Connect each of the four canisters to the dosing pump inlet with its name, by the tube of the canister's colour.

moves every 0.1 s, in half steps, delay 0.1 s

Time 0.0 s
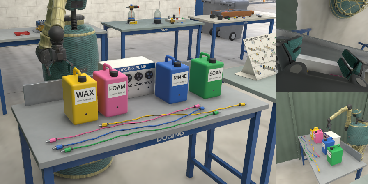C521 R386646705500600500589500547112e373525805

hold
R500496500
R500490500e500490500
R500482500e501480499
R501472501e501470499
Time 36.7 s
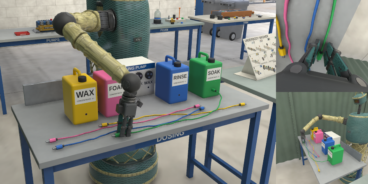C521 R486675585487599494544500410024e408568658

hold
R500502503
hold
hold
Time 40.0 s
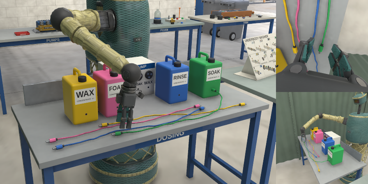C521 R486665588487599496530500405056e406563659

R503520503499496501500
R503530503500494500500
R503532503500494500500
R501528501499496499500
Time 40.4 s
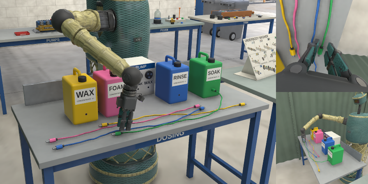C521 R486669588486599496533500406027e407565659

R500524503
R500518503
R501512501
R500506500500500500496
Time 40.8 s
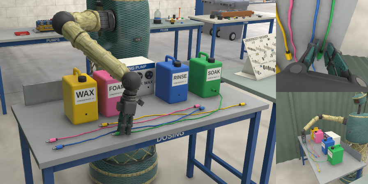C521 R487675588487599495535500406027e407567658

R500504500
R501504501
hold
R501502501500500500475
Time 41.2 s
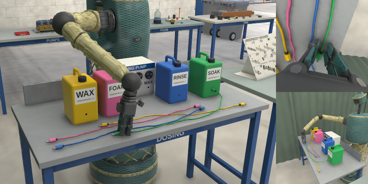C521 R487675588487599495534500406023e408568658

hold
hold
hold
hold
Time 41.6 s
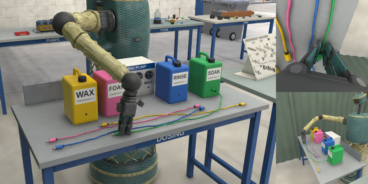C521 R487675588487599495534500406017e408568658

hold
R500478500500506500500
R501452501500514500500
R504424507500524500500
R509414517500532500500
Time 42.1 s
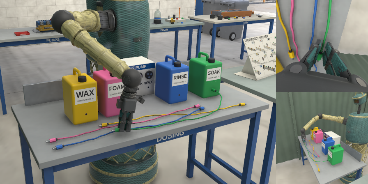C521 R487666589487599496525500403017e406563659

R518424538500536500500
R531448562501536501500
R541472583501536501500
R548490596500536500500
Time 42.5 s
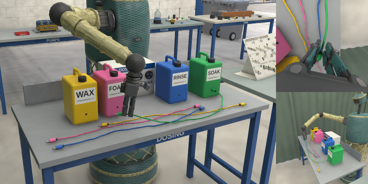C521 R491655598486599499501499400017e404557661

R550498603500534500500
R550498603501534499500
R550498603501534499500e508492500
R550498603501534499500e514490500
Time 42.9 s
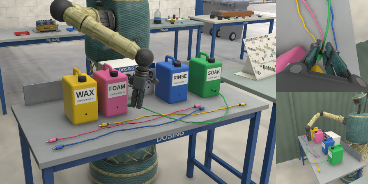C521 R502654623487599503472499404017e406552662

R548500602501532499500
R550498603501532499500
R548500605501532499500
R545500605501530499500
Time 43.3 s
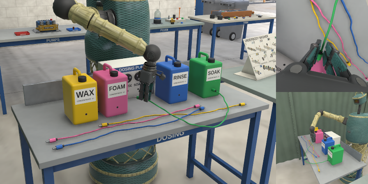C521 R512654646488599506450499414017e411548662

R537504605501532499500
R530506603501536499500
R519510598501536499500
R507516592501534499500
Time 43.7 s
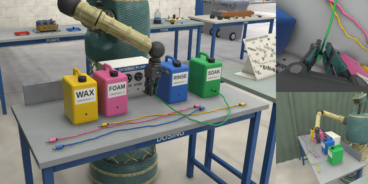C521 R518656668491599509429500429017e416544662

R492526591501532499500e501502499
R482536586501532501500e496508496
R477536568501526501500
R480530548501518499500
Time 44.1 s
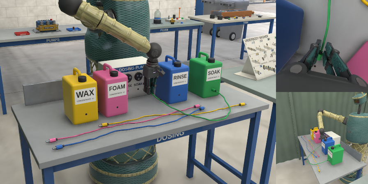C521 R515662684492599511416499446017e416544662

R489516525501510499500
hold
hold
hold
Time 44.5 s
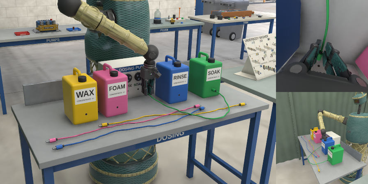C521 R513665689494599512413500451017e415545662

hold
hold
R500500500
hold
R499500501
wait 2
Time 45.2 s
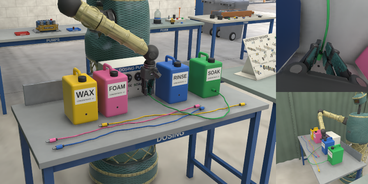C521 R512665689494599512413500451017e415545662

hold
R487500507
R476500516
R477500517
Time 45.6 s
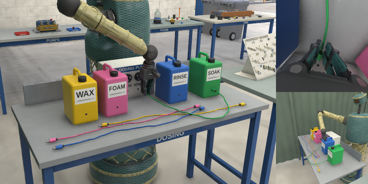C521 R510665690494599512413500451017e413545662

R484500516
R493500513
R494498511
R496498510
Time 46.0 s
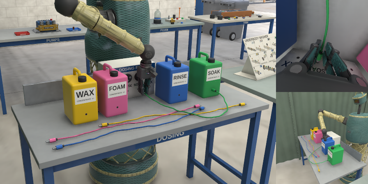C521 R507665693494599512413500451017e411545663

R494500508
R496500510
R496498510
hold
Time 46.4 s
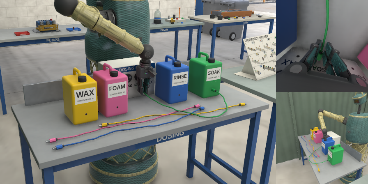C521 R507665694494599511413500451017e411545663

hold
R496498510
R493500513
R492500517503498503500
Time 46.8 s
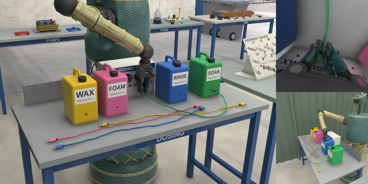C521 R506665695494599511413500451017e410544663

R492500517504498504500
R490500518
R489500520506500503500
R490500518506500503500
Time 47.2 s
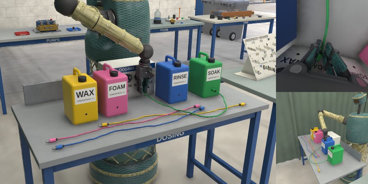C521 R505665696494599512413500451017e410544663

hold
hold
R492498517
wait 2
R496498507501500501500
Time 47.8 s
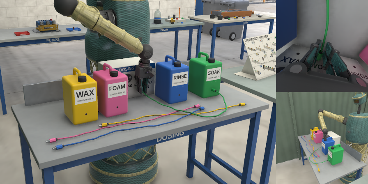C521 R505666696493599512413500451017e410544663

R501496499500500500500
R501496496
hold
hold
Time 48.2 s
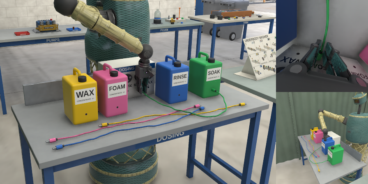C521 R505665696494599512413500451017e410545663

R500500500
hold
hold
hold
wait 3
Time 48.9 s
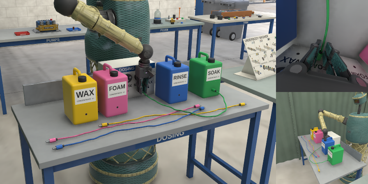C521 R505666696493599512413500451017e410545663

hold
R500500500500500500512
hold
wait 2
R501496501
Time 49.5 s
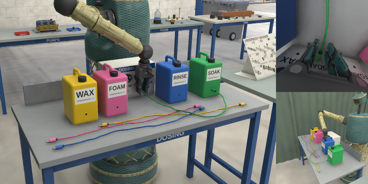C521 R505666696493599513413500451029e410545663

R501490499
R503482494
R506474492
R510462487499500501532
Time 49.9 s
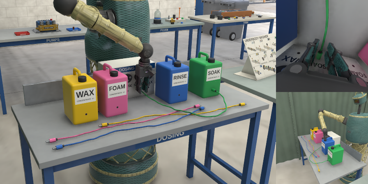C521 R506663695493599513413500451029e409543664

R516442487497500500500
R518424490
R521406496497500497500
R523398500497500497500e486456523
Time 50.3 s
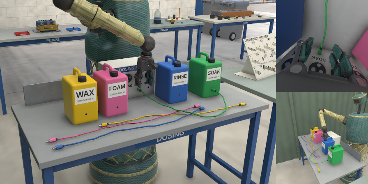C521 R508652693494599511413500451060e408537666

R524394501496500499500e489456523
R524396501496500499500
R527396504496500499500
R533398507496500499500
